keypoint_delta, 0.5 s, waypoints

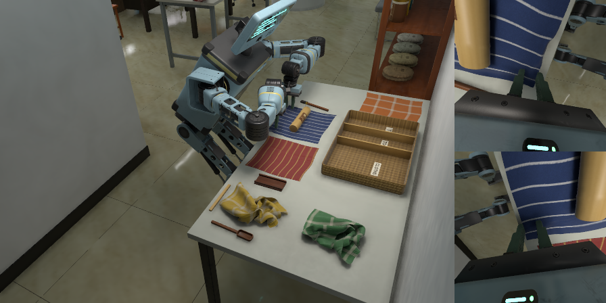R 157 1002 1537, -1 100 0, 88 0 -47, 24. L 261 1001 1708, 0 100 0, -88 0 47, 24. Base. Camera 1825, -4 60 80, 100 7 0

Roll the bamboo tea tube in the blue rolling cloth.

R502508499500500500501500501 L501507499504501498496501503 B500500500
